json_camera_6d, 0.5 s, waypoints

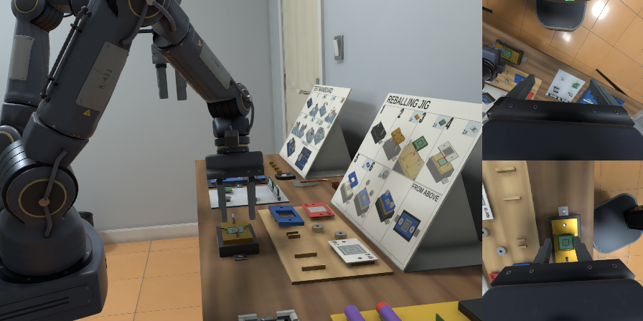R -6 107 939, 8 100 -4, -99 8 -10, 44. L -162 -155 1123, 6 98 19, -48 -14 87, 110. Camera 349, -6 -98 -19
{"right": {"position": [-0.006, 0.107, 0.939], "rotation": [0.094, -0.044, -0.995, -0.992, 0.077, -0.097], "gripper": 0.044}, "left": {"position": [-0.162, -0.155, 1.123], "rotation": [-0.876, 0.141, -0.461, -0.478, -0.144, 0.866], "gripper": 0.110}}

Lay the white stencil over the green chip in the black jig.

{"right": {"position": [0.168, 0.107, 0.858], "rotation": [0.125, 0.129, -0.984, -0.990, 0.083, -0.115], "gripper": 0.072}, "left": {"position": [-0.161, -0.155, 1.123], "rotation": [-0.876, 0.142, -0.460, -0.478, -0.143, 0.866], "gripper": 0.110}}
